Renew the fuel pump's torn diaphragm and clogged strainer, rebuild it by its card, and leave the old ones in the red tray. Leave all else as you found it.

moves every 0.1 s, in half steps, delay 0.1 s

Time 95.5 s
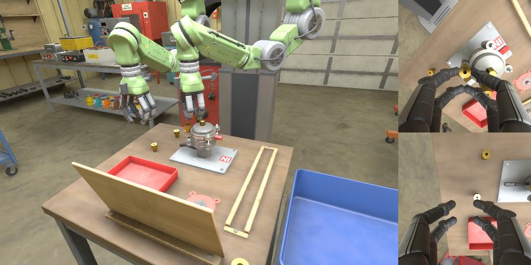C528 R446578422500600500589500455032t518476646i518524647m482524646r482476646e482543485 L492575416499600500544500410016t518516646i518484646m482494642r482506642e559535448

L503496500500476500500e497498497
Lr500496498
hold
L500500503t500491497i500511496m500503499r500497499
L500500503501504499500t500497499i500504499m500501500r500499500
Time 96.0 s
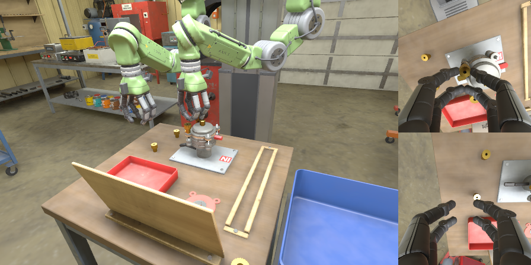C528 R446578422500600500589500455032t518476646i518524647m482524646r482476646e482543485 L493575415499600500569500427016t518516646i518484646m482494642r482506642e559536448

L500500503501516499500t500501500i500499500m500499500r500501500
L497500509500554500500t500501500i500498500m500499500r500501500
L495498514500594500500t500502500i500498500m500498500r500502500
L496498519499614499500t500502500i500498500m500497500r500502500
L501500520500616500500i500498500r500502500
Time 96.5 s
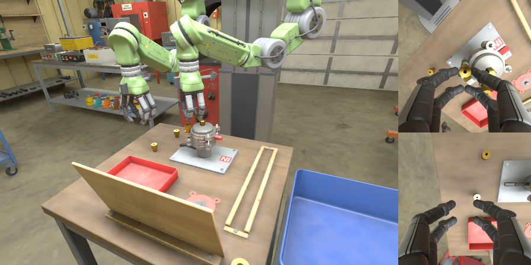C528 R446578422500600500589500455032t518476646i518524647m482524646r482476646e482543485 L492575418500600500514500401023t518519647i518481646m482491643r482508643e559533449

L505500518500616500500
L509498517499616501500i500499500m500495502r500506502
L512498517499616501500m500493503r500508503
Re499502499 L515500514500616500500m500492503r500509503e519474509
L517500511500618500500m500494502e517484508
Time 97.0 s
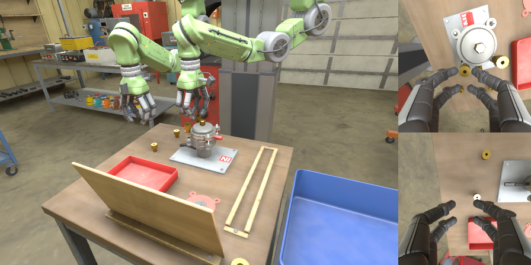C528 R446578422500600500589500455032t518476646i518524647m482524646r482476646e482543485 L494575422500600500418500443024t518520647i518480646m482484645r482516645e563527452

L519498506500618500500r500504501e516500507
L520500502500616500500m500498501e514508505
L520498499500616500500e513502504
L520500496499616499500e511502502
L517498491500616500500m500499500e510504501
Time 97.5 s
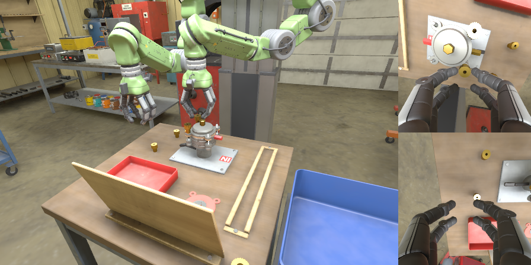C528 R446578422500600500589500455032t518476646i518524647m482524646r482476646e482543485 L498575422500600500407500538024t518520647i518480646m482480646r482520646e567528453

L515500490500618500500e506504500
L512500487500616500500e504498498
L508498486500602500500
L504498487500588500500
L503500491499574501500
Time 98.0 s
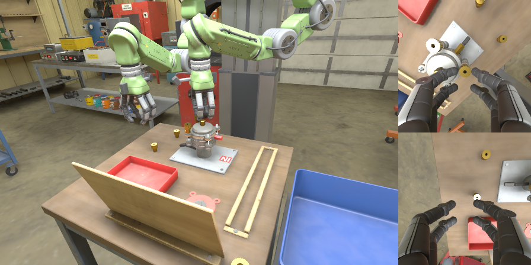C528 R446578422500600500589500455032t518476646i518524647m482524646r482476646e482543485 L501575419500600500484500599024t518520647i518480646m482479646r482520646e569527453

L501500496499544501500
hold
L501498501
hold
Lt500496499i500503500m500503500r500498500
L501498501500496500500t500495499i500505500m500505500r500496500
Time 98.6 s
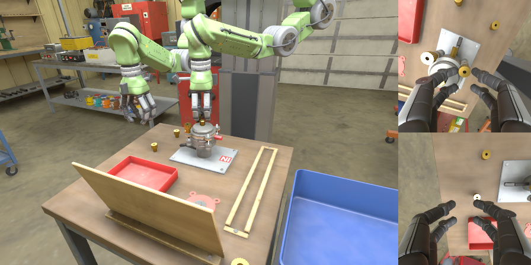C528 R446578422500600500589500455032t518476646i518524647m482524646r482476646e482543485 L501575418499600500512500599024t518520647i518480647m482479646r482520646e569525453

L501498501499492499500t500495500
L503500503499488499500t501500500i500501500m500501500r500499500
L502500504500476500500t500493497i500509496m500508496r500492497
L502500510501438501500t500487494i500518492m500517493r500484493
L499498516500404500500t500483492i500524489m500522490r500479490
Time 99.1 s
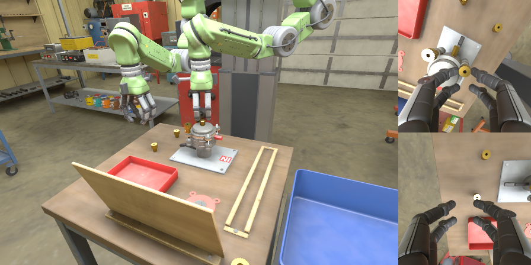C528 R446578422500600500589500455032t518476646i518524647m482524646r482476646e482543485 L501575418500600500501500600019t518517647i518483647m482485646r482515646e569525453

L495498517500388500500m500515493r500485493
L491498516500384500500t500482493i500523490m500512495r500488495
L488498513500384500500
L488498510500384500500
L486498506499384501500m500512494r500488494
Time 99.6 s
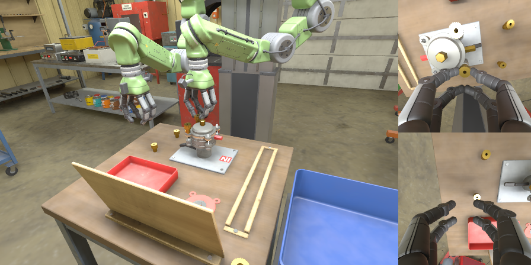C528 R446578422500600500589500455032t518476646i518524647m482524646r482476646e482543485 L499575422500600500416500554016t518516646i518484646m482495642r482506642e567531453

L485498502500384500500
L484498499500384500500t500484493i500522491m500510495r500490495
L486498495500386500500t500485493i500521491m500509495
L488498492500386500500t500486494i500520492m500508496r500492496
L490498488499384501500i500519492m500507496
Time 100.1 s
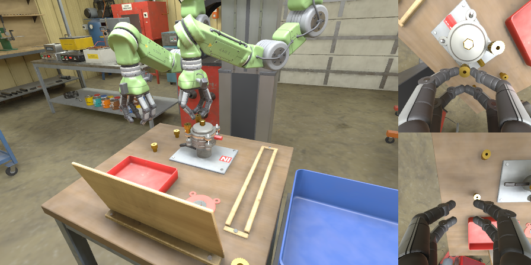C528 R446578422500600500589500455032t518476646i518524647m482524646r482476646e482543485 L494575422500600500413500450016t518515646i518484646m482495642r482506642e561536451

L492498488499384501500t501487494
L495498485500384500500m500507497r500493497
L499500483500384500500
L504500484500386500500t500485494i500521491m500509496r500491496
L508498486500384500500t500485493i500522490m500510495r500490495
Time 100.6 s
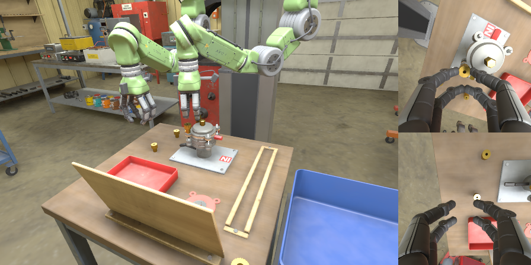C528 R446578422500600500589500455032t518476646i518524647m482524646r482476646e482543485 L492575418500600500504500400016t519515646i518484646m482494643r482506642e557540448

L509498487500396500500t500484493m500511495r500489495
L507500493500438500500m500510495r500490495
Li500522491
hold
L501498501
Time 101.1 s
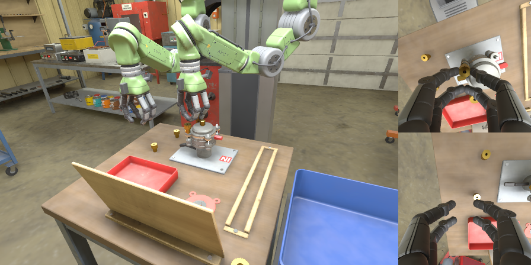C528 R446578422500600500589500455032t518476646i518524647m482524646r482476646e482543485 L493575415500600500569500428016t519515646i518484646m482495642r482506642e557540447

hold
hold
L501498501499504501500t500489496i500515494m500507497r500493497
L502498504499514501500t500497499i500505499m500502499r500498499
L497500509500554500500t500501500i500499500m500499500r500501500
L495500514500594500500t500501500i500499500m500499500r500501500
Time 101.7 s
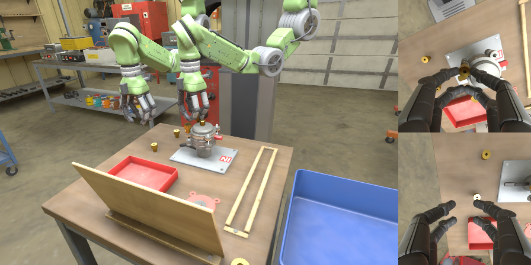C528 R446578422500600500589500455032t518476646i518524647m482524646r482476646e482543485 L492575416500600500554500416018t519517647i518483647m482494643r482507643e557540447

L496498519500614500500t500502500i500498500m500498500r500502500
L501498520500616500500t500502500i500498500m500498500r500502500
L505498518500616500500t500502499i500498499m500497500r500502500
L508498518500616500500i500499499m500497500r500503500
L512500517500616500500t500501500m500493502r500507502
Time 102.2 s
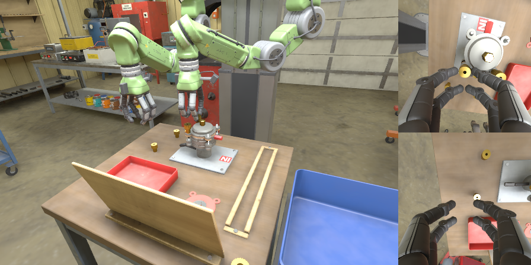C528 R446578422500600500589500455032t518476646i518524647m482524646r482476646e482543485 L492575420500600500460500408024t519520646i518480646m482491643r482509643e559536449

L515500514499618501500i500500501m500492503r500508503
L517498511499616501500i500500501m500492503r500508503
L519498506500616500500
L520500502500616500500m500497501r500503501
L520500499500616500500m500498501r500502501
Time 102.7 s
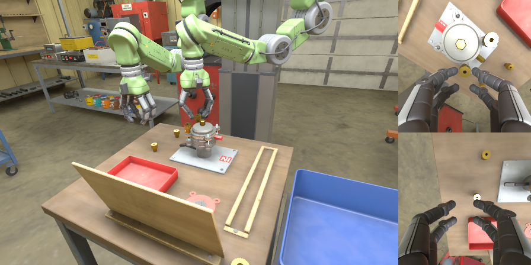C528 R446578422500600500589500455032t518476646i518524647m482524646r482476646e482543485 L496575423500600500400500494025t519520646i518480647m482482646r482519646e564531452

L518498495500618500500
L517498491500618500500m500499500r500501500
L514500488500616500500e507492501
L512500487500616500500e504498498
L509500484500616500500e501496499
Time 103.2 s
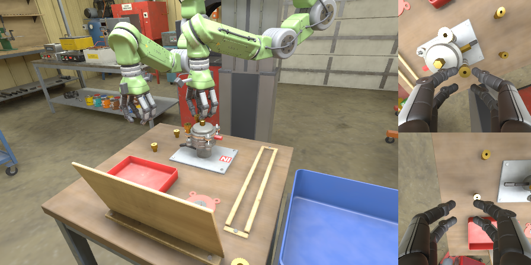C528 R446578422500600500589500455032t518476646i518524647m482524646r482476646e482543485 L500575420500600500460500592025t519520646i518480647m482480647r482520646e569527453

Re500502500 L504498484500608500500e500480497
Re500504500 L503498491499568501500e501478499
L501498499499524501500
hold
hold
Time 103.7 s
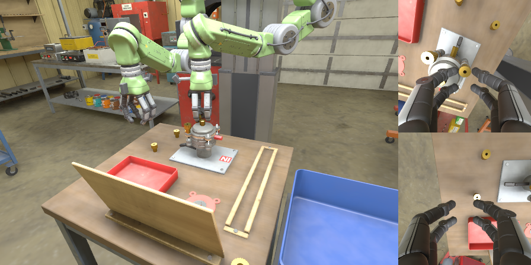C528 R446578422500600500589500455032t518476646i518524647m482524646r482476646e482543485 L501575418500600500512500599025t519520646i518480647m482480646r482520646e569523453

L501500501500496500500t500495500i500506500m500505500r500495500
L501500501500492500500
L503498503500488500500t500495500m500505500e497512500
L502498504500480500500t500497498i500506497m500504498r500496498
L500500511500444500500t500490496i500515494m500512495r500488495
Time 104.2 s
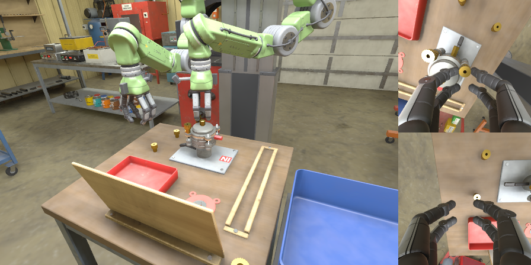C528 R446578422500600500589500455032t518476646i518524647m482524646r482476646e482543485 L501575418500600500504500600019t519517647i518483647m482485646r482516646e569525453

L498500517500406500500t500484492i500523488m500520490r500480490
L495498517500388500500t500484493i500524488m500518491r500482491
L492498517500384500500t500483493i500525489m500513494r500487494
L488498513500384500500
L485498510500384500500
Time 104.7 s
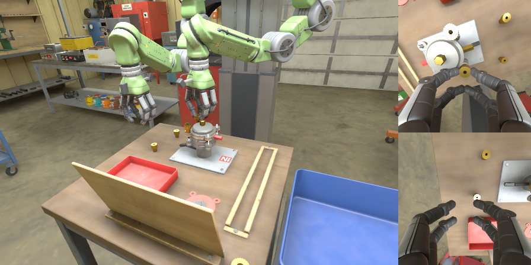C528 R446578422500600500589500455032t518476646i518524647m482524646r482476646e482543485 L499575422500600500417500555016t518516646i518484646m482495642r482506642e567531453

L485498508500384500500
L483498503500384500500
L484498499500386500500
L486498495499386501500e483506492
L486498492499386501500e484500493
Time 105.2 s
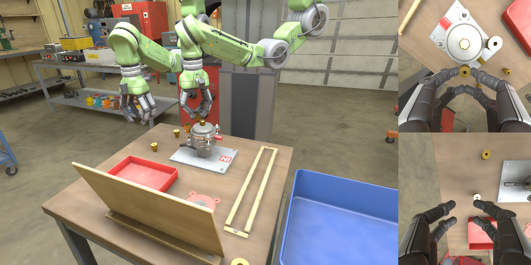C528 R446578422500600500589500455032t518476646i518524647m482524646r482476646e482543485 L494575422500600500412500452016t518516646i518484647m482495642r482506642e562535451

L488498489500384500500e486498492
L492498485500384500500e486500492
L495498485500384500500e488502492
L499498483500384500500e493502493
L504498484499384501500e497498494
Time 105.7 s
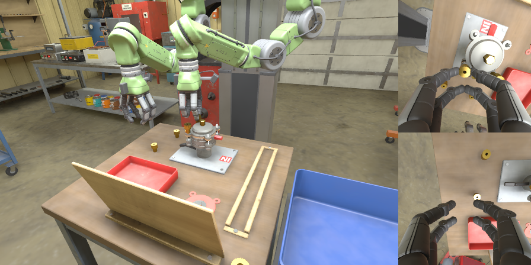C528 R446578422500600500589500455032t518476646i518524647m482524646r482476646e482543485 L492575419500600500491500400016t518516646i518484647m482495642r482506642e559535449

L507498484499384501500e501498496
L509500487500394500500e501500496
L507500493500434500500
L504498498500476500500
hold
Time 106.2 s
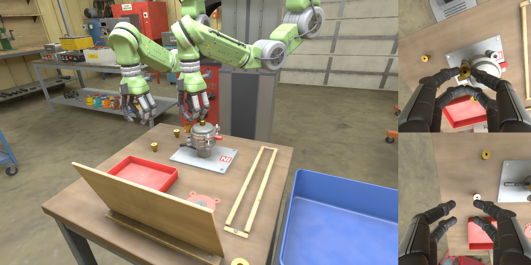C528 R446578422500600500589500455032t518476646i518524647m482524646r482476646e482543485 L493575415500600500569500427016t518516646i518484647m482495642r482506642e559535448

hold
L501498501500504500500t500488495i500519492m500509496r500491496
L500500503500516500500t500496499i500507498m500503499r500497499
L497500509500556500500t500501500i500499500m500499500r500501500
L495498514500596500500t500501500i500499500m500499500r500501500
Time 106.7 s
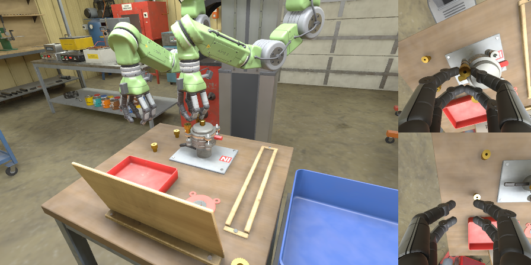C528 R446578422500600500589500455032t518476646i518524647m482524646r482476646e482543485 L493575415500600500561500421017t519517646i518484647m482494643r482506643e559535448

L496500519500612500500t500502500i500498500m500498500r500502500
L501500520500616500500t500502500i500498500m500498500r500502500
L506500520500618500500t500502500m500498500r500502500
L508498518499618501500i500498499m500497500r500503500
L512498517499616501500m500493502r500507502
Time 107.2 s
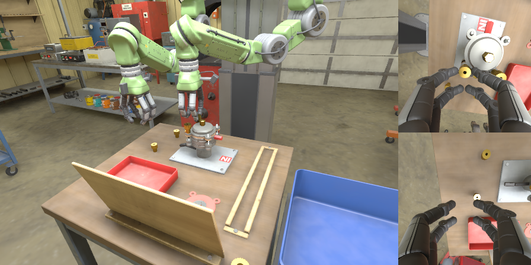C528 R446578422500600500589500455032t518476646i518524647m482524646r482476646e482543485 L492575420500600500450500413024t519520647i518480647m482491643r482510643e561530451

L515498514500616500500i500499500m500491503r500508503
L517500511500618500500m500492503r500508503
L519500506500618500500m500494502
L520498502500616500500r500504501e514496505
L520498499500616500500e511506502
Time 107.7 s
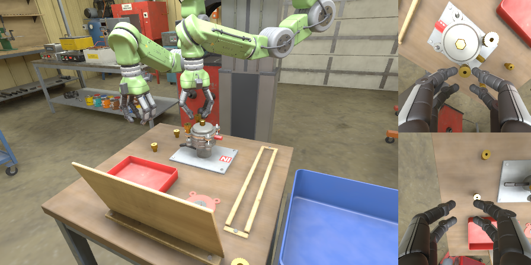C528 R446578422500600500589500455032t518476646i518524647m482524646r482476646e482543485 L496575423500600500400500495025t519520647i518479647m482481646r482518646e566526452

L518500495500616500500e510506501
L517500491500616500500e507500501
L514498488500616500500e506500500
L512498487499618499500e501498499
L508500486499618499500e500498497
